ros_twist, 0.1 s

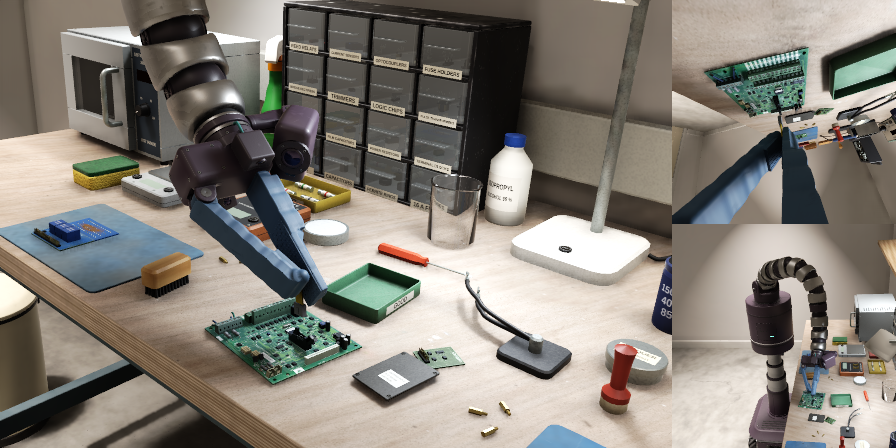R 630 310 72, 78 -11 -61, 17 99 4, 0. Camera 1060 -148 394, -61 70 -37, 74 67 5

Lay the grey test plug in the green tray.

twist: {linear: {x: -0.003, y: -0.003, z: 0.020}, angular: {x: 0.00, y: 0.00, z: 0.00}}
gripper: {position: 0.000}
